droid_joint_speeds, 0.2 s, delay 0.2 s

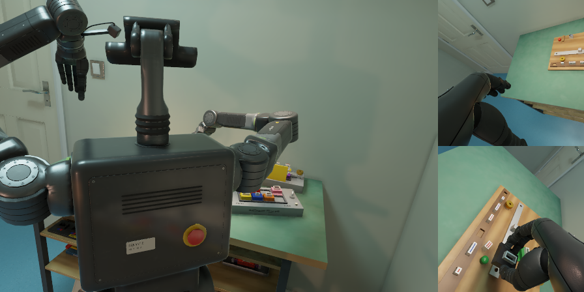R joints 105 54 -107 85 111 -47 -24, 573 -260 106, 0 0 -100, 68 73 -1, 24, tips 15 28 124, 24 67 125, 6 68 125, -10 43 56, -22 42 51. L joints 124 35 -61 109 91 -115 72, 386 125 428, 0 0 -100, -100 0 0, 96, tips 15 12 123, 21 -106 124, 4 -106 125, -13 -107 122, -28 -104 102. Torso joints 242. Base. Camera -516 114 598, 85 -40 -34, -40 -91 9

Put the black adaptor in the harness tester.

[0.02, 0.30, 0.07, -0.25, 0.41, -1.11, -1.62, 0.91, 0.000, 0.000, 0.000, 0.000, 0.000, 0.000, 0.000, 0.000, 0.000, 0.000, 0.000, 0.000, 0.000, 0.000, 0.000, 0.01, 0.00, 0.00, -0.01, 0.00, 0.00, -0.01, 0.00, 0.000, 0.000, 0.000, 0.000, 0.000, 0.000, 0.000, 0.000, 0.000, 0.000, 0.000, 0.000, 0.000, 0.000, 0.000, -0.002, 0.000, 0.000, 0.00]
